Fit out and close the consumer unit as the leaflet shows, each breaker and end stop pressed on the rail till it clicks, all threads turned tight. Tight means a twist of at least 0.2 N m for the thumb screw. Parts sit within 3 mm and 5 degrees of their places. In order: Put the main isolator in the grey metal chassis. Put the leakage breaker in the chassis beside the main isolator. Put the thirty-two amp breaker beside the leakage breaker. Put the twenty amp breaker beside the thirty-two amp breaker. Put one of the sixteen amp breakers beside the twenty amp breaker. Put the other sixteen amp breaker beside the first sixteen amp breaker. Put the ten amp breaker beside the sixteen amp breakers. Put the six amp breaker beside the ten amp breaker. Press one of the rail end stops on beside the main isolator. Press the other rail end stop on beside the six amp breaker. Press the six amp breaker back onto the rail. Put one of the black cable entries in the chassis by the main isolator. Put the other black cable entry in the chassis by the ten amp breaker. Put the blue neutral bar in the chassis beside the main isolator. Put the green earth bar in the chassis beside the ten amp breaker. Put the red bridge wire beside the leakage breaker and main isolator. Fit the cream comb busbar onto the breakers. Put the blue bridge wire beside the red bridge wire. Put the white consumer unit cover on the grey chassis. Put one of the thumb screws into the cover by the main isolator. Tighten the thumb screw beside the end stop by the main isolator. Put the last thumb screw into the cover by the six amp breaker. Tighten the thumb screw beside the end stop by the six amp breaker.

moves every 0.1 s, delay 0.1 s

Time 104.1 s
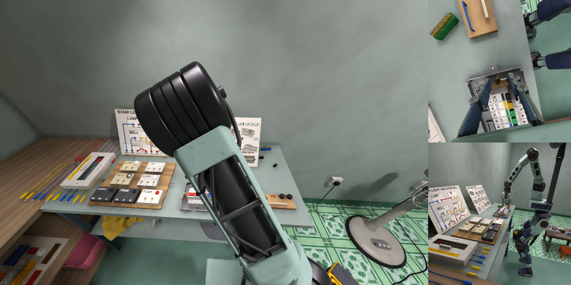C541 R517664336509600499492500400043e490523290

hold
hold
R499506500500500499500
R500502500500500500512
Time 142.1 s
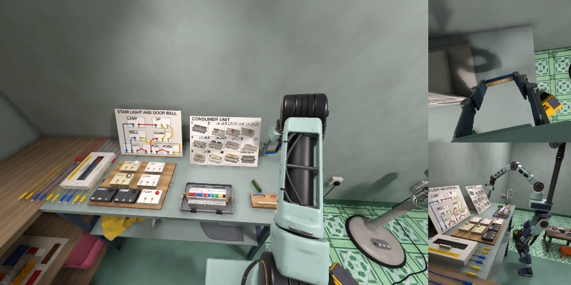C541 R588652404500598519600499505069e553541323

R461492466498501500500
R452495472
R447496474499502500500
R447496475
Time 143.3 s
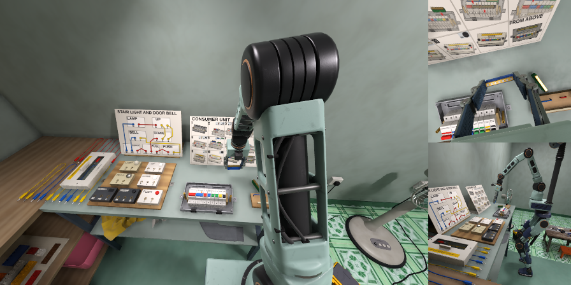C541 R521646368501599517600500498069e516515293

R445501480500502501500
R445502481501502501500
R447503481501502500500
R448504481501502501500
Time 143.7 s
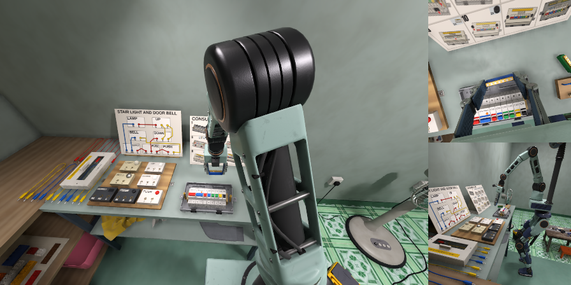C541 R500646361501598518600500495069e508514288

R458509485501502501500
R471514489
R484520494
R494522498
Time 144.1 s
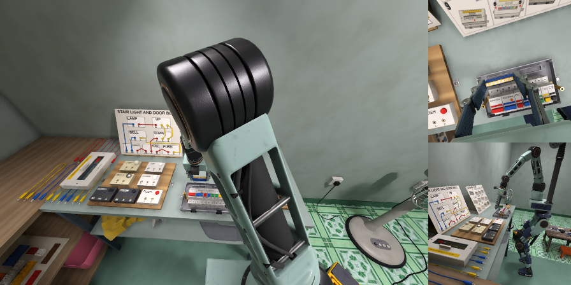C541 R481650355502598519600500492069e498517285

R499519500
R501512500
R501506499
hold
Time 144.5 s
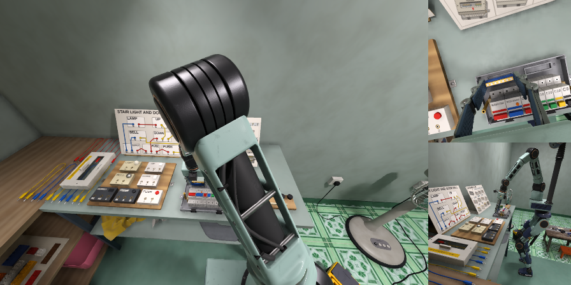C541 R480658354501598519600500492069e495520289

hold
hold
R500501500501500500500
R500504501
R500508500501500500500
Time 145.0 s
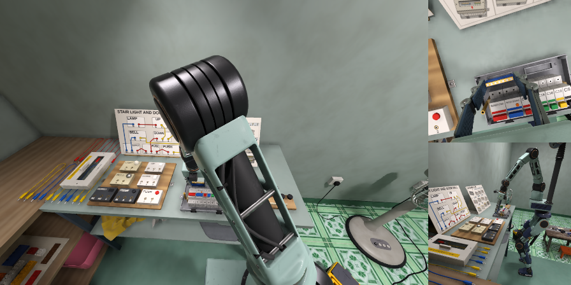C541 R480659354501598520600500492069e495521289

R499509500502500500500
R499509500
R500508500
R500507500
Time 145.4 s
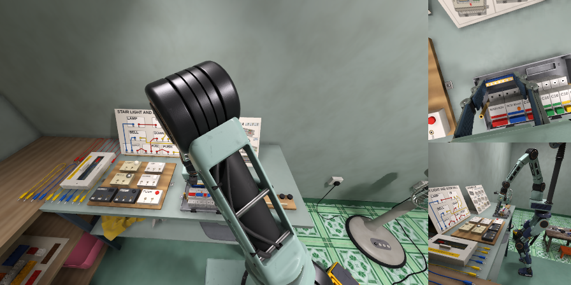C541 R480663354501598522600500492069e492523291

R500506500
R500505500
R500503500
hold
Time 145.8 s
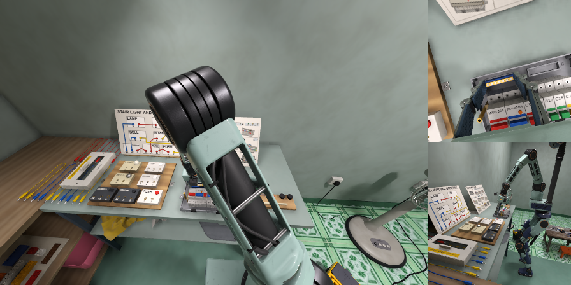C541 R480666354501598522600500492069e491524292

R500501500500500500500
hold
hold
hold
R500501500500500500510
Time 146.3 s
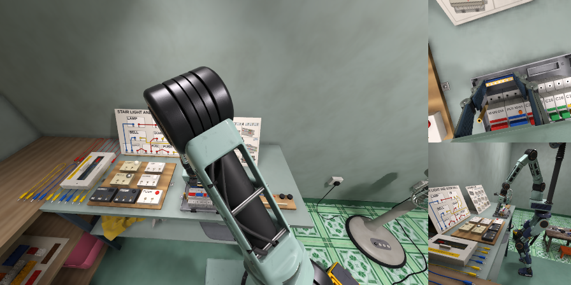C541 R480666354502598522600500492069e491524292

R500501500500500500508
hold
hold
hold
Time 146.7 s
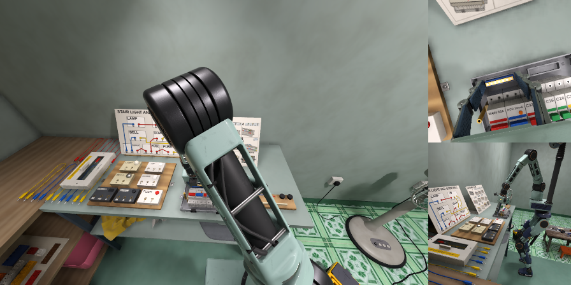C541 R480666354502598522600500492077e491524292

R500496500
R501491500
R504483500500502501500
R510476501499504501503
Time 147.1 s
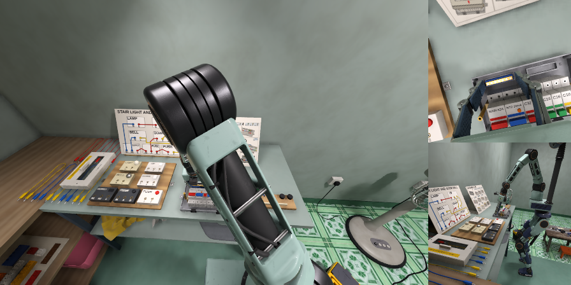C541 R481662354501598522600501491077e493522290

R523472501498509502503
R536472502497514503504
R547476502496518503500
R554483502496521503500
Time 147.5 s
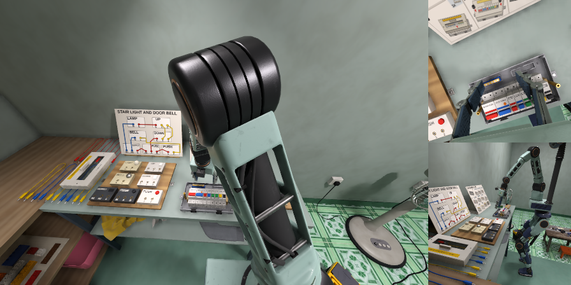C541 R495650354501598518596504472081e504515286

R559491503495524504500
R562497503495525504504
R565500503495525503500
R563502502495525502500e512504517
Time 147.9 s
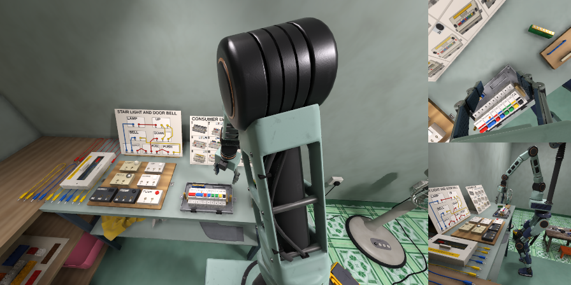C541 R522647355500599510578506438085e515513289

R561506503495524501503e509508522
R559511503495524501504e511512526
R554518502496522501500e512516531
R547523502497518500500e511519532
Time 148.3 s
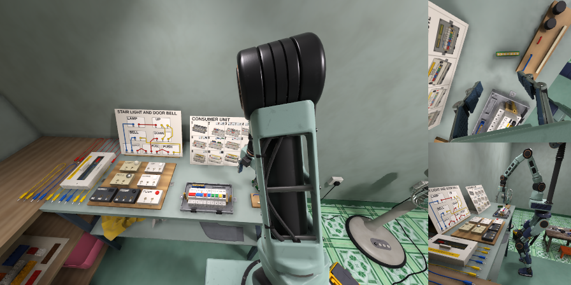C541 R545651356500600504554503416089e519516297

R536522502497514499500
R523515501498509499500
R510507500500504500500
hold
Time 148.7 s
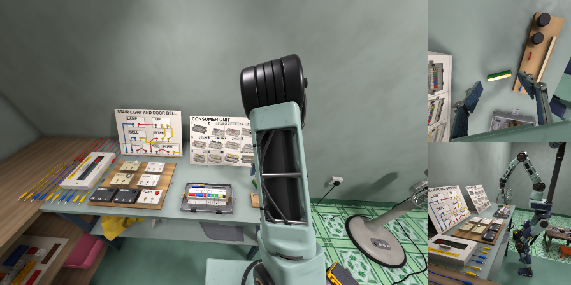C541 R559659356499600500537500407089e524524309

hold
R499500500500500499500
R500500500
hold
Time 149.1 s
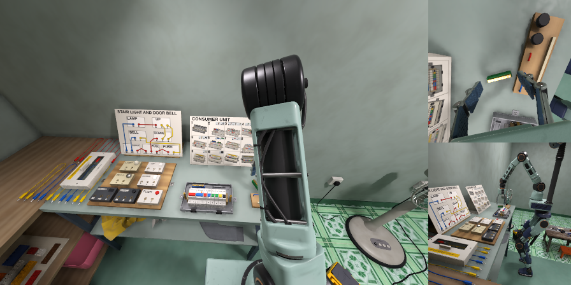C541 R558659356500600500537500407089e524524309

hold
hold
R500502500
R499504500500500500497
R499508501
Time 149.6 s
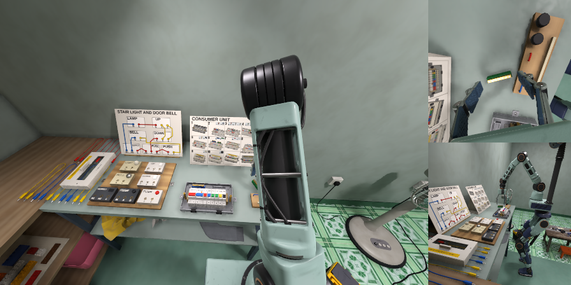C541 R558660356500600500537500407089e524524309

R499511501
R499513500
R500513500
R500510500
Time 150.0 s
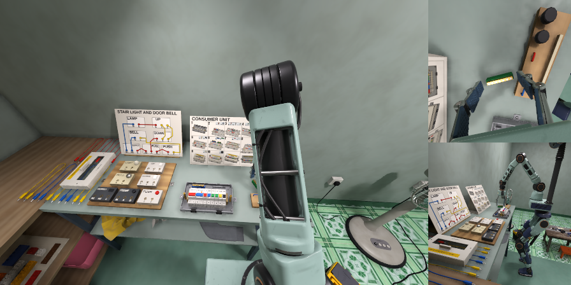C541 R558665356500600500537500407086e524526312

R500506500
hold
hold
R499503501501500500471
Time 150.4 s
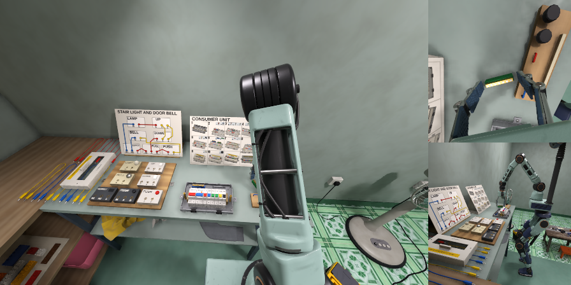C541 R558666356500600499537499407086e525528314

hold
hold
hold
hold
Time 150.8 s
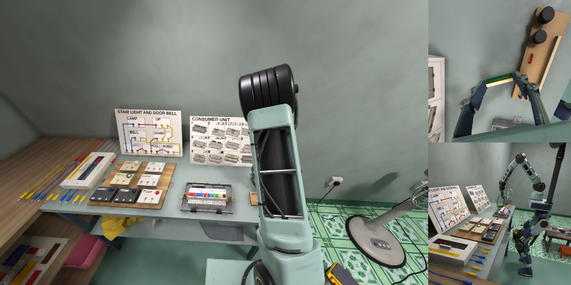C541 R558666357501600499537499407069e524528314

hold
hold
hold
R500500500
R499493500500500500500
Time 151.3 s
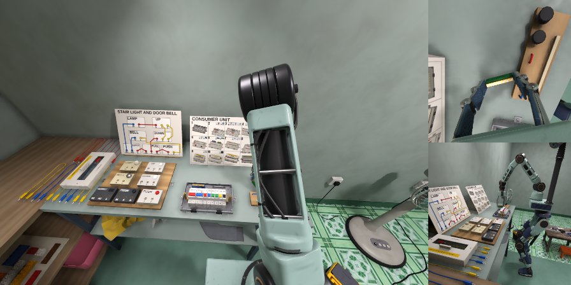C541 R558666357501600499537499407069e524527313

R496485499500497500500
R489479499500493500500
R476477498500485500500
R464478497499477500500
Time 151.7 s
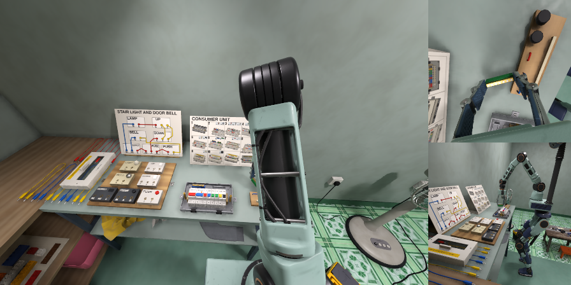C541 R554659356501600500544500410069e522522306

R454481496500471500500
R449483496500469500500
R446484495500467500500
R446485496499467501500
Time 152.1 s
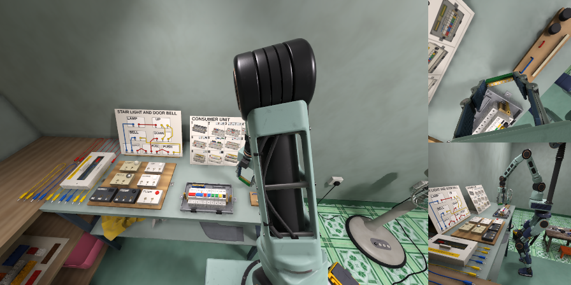C541 R534650355501600501579499439069e517516295

R448490496499468501500
R451495496500470501500
R463504496500477500500
R475513498500484500500
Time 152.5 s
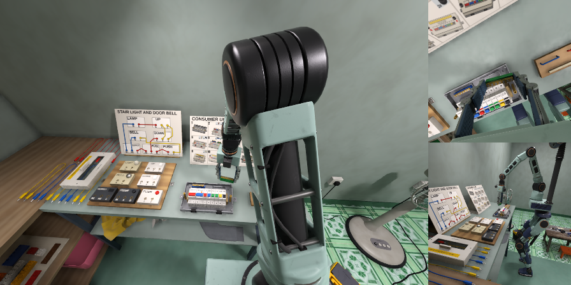C541 R512647353501600500598499481069e513515292

R487520499500492501500
R496521500
R501517500
R501512500
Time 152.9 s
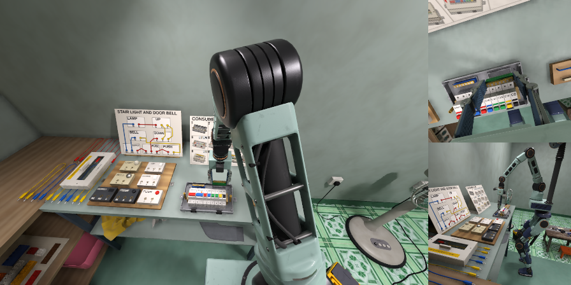C541 R507654353500600500600500492069e511517296

hold
R500501500
hold
hold
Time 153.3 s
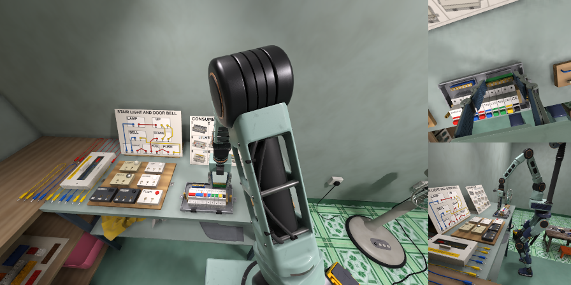C541 R507657353500600500600500492069e510519298

R500502500500499500500
R500504500
R499508500
R499510500
R499509500501500500500
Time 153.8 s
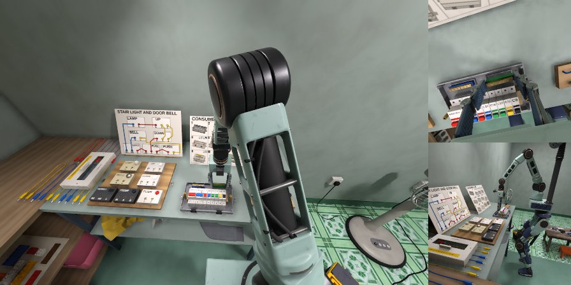C541 R507659353500600500600500493069e510520299

R500508500
R500507500
R500506501
R500505500
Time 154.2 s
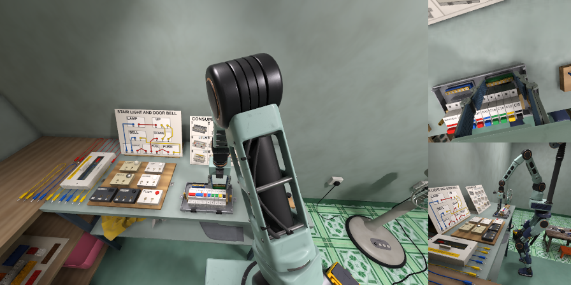C541 R507664353500600501600500493069e509522302

R500503500
hold
hold
hold
R500500500500500500510
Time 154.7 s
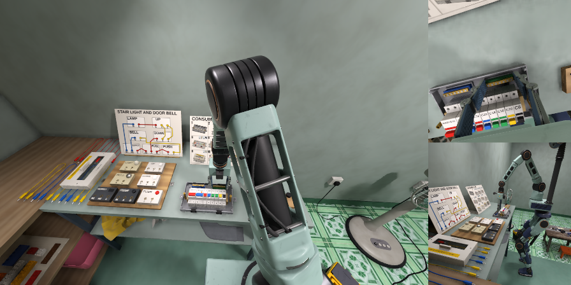C541 R507665353500600501600500493069e509522302

R500500500500500500508
hold
hold
hold
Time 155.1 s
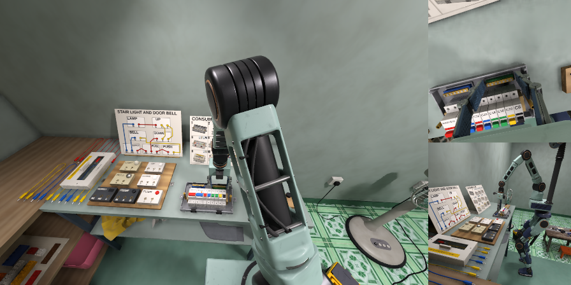C541 R507665353500600501600500493077e509522302

R500496500e497498496
R500491499
R504483498
R512478498500500500491
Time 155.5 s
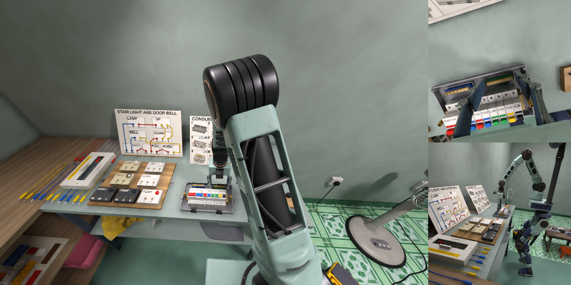C541 R507662352500600501600500493077e509520299

R526476496
R540477494499500500482
R551483492
R559490491499500499491
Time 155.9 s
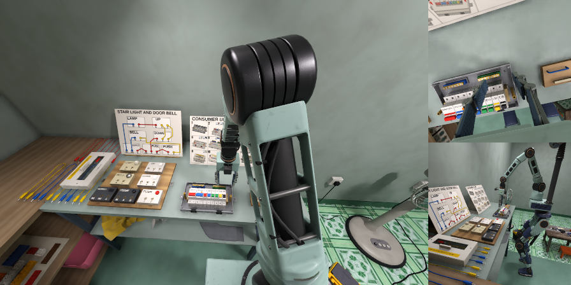C541 R521652350500600501600500493059e519514293

R560496490
R562500490500500500487
R562502490500500500500
R562505490499500499488
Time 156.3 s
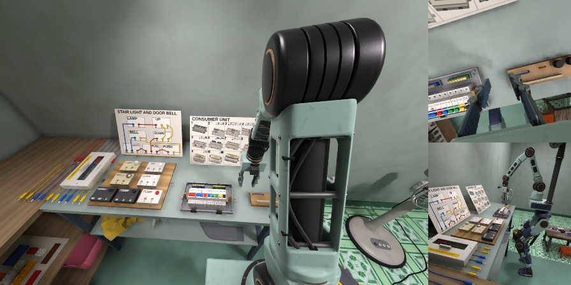C541 R544650346499600501600501493044e528512292

R556512491
R550517492499500499495
R537515494e515510515
R524511496e509507511
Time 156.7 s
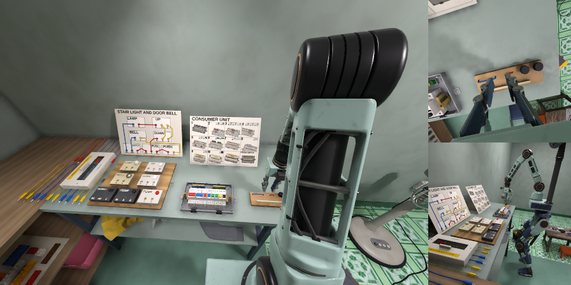C541 R570656341499600500600501493029e541516299

R511506498
R503502500
hold
hold
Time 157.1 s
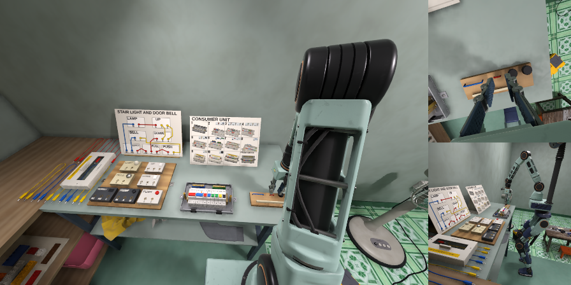C541 R575658341500600500600500493029e542517300

R499501501499501500500
R498503502497501500500
R497506504495501500500
R496509505495501500500
